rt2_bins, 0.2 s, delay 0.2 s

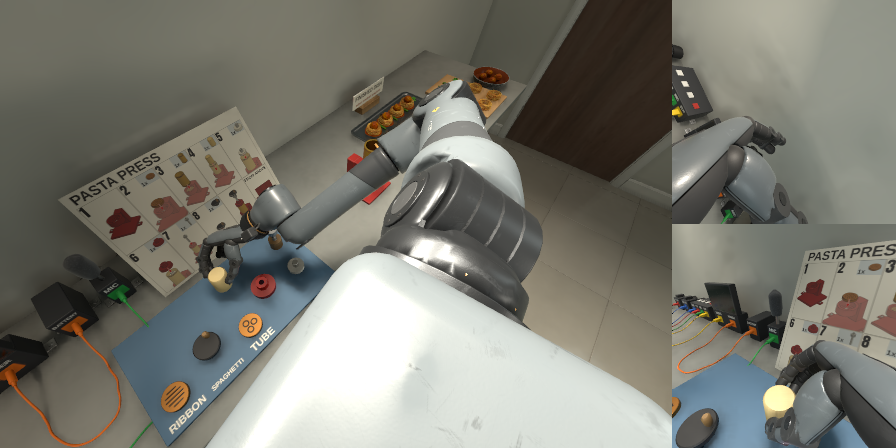R 459 -128 98, -14 63 -77, 97 23 1, 34, tips 16 20 123, 26 71 125, 6 71 124, -13 41 63. L 475 281 495, 50 -87 4, -82 -45 36, 96, tips 17 13 122, 29 -106 123, 6 -107 125, -18 -107 121. Base. Head -56 55. Camera 90 -59 676, 32 -47 -82, -83 -56 0

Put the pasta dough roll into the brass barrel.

0 128 94 142 127 128 129 204 128 128 128 128 128 128 128 128 128 128 128 128 128 128 128 128 128 128 0 128 128 128 128 128 128 128 128 128 128 128 128 128 128 128 128 128
